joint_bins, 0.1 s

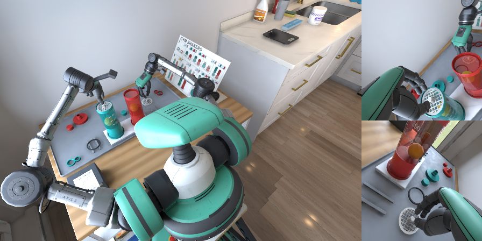R joints 115 26 -78 46 117 -89 -68, 684 -143 61, -1 -1 -100, -1 100 -1, 4, tips 15 37 125, 24 56 126, 6 57 125, -9 40 64, -21 39 58. L joints 142 45 -80 100 90 -86 43, 565 114 258, 6 -3 -100, -96 26 -6, 22, tips 15 -29 124, 24 -65 125, 6 -66 125, -10 -40 66, -21 -39 60. Torso joints 83. Base. Camera -116 193 786, 53 -39 -75, -61 -79 -2

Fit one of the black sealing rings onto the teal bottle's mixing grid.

128 128 128 128 128 128 128 63 128 126 128 128 130 128 128 131 128 128 128 128 128 128 128 128 128 128 128 128 128 128 58 128 128 128 128 128 128 128 128 128 128 128 128 128 128 128 128 128 128 128
